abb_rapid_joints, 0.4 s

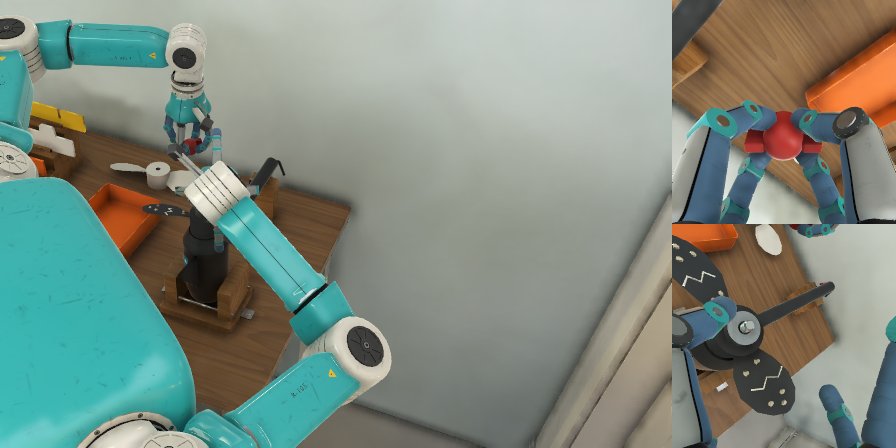R joints 77 2 -53 103 -138 77 -50, 364 211 1094, 36 69 -63, 89 -46 1, 86, tips 0 -50 123, 96 0 109, 0 49 123, -96 0 109. L joints 61 87 -53 104 -83 92 -107, 424 439 1017, -1 1 -100, -76 -65 0, 21, tips 0 16 123, 17 0 123, 0 -18 123, -18 0 122. Torso joints 460. Base. Camera -68 -611 1877, 48 56 -67, 81 -57 10
T_ROB_R: MoveAbsJ [77.1,2.5,-53.0,102.8,-137.6,77.1,-49.8], vmax, fine, tool0;
T_ROB_R: g_MoveTo 85.5;
T_ROB_R: Set_thumb [0.0,-49.7,123.0];
T_ROB_R: Set_index [95.7,0.0,109.0];
T_ROB_R: Set_middle [0.0,49.2,122.9];
T_ROB_R: Set_ring [-95.8,0.0,109.0];
T_ROB_L: MoveAbsJ [60.8,86.7,-53.3,103.8,-83.4,91.7,-107.5], vmax, fine, tool0;
T_ROB_L: g_MoveTo 20.7;
T_ROB_L: Set_thumb [0.0,15.9,122.8];
T_ROB_L: Set_index [16.6,0.0,122.5];
T_ROB_L: Set_middle [0.0,-18.2,122.7];
T_ROB_L: Set_ring [-17.5,0.0,122.4];
Set_torso [460.1];
Set_base [0.0,0.0,0.0];

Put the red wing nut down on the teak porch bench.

T_ROB_R: MoveAbsJ [78.3,-3.4,-54.9,94.6,-138.6,73.6,-51.8], vmax, fine, tool0;
T_ROB_R: g_MoveTo 85.8;
T_ROB_R: Set_thumb [0.0,-49.3,122.9];
T_ROB_R: Set_index [97.0,0.0,108.3];
T_ROB_R: Set_middle [0.0,49.6,122.9];
T_ROB_R: Set_ring [-97.0,0.0,108.3];
T_ROB_L: MoveAbsJ [51.5,82.4,-57.4,103.1,-91.8,80.5,-107.2], vmax, fine, tool0;
T_ROB_L: g_MoveTo 5.9;
T_ROB_L: Set_thumb [0.0,-5.8,109.9];
T_ROB_L: Set_index [-12.7,0.0,102.7];
T_ROB_L: Set_middle [0.0,12.1,102.8];
T_ROB_L: Set_ring [11.7,0.0,103.4];
Set_torso [458.5];
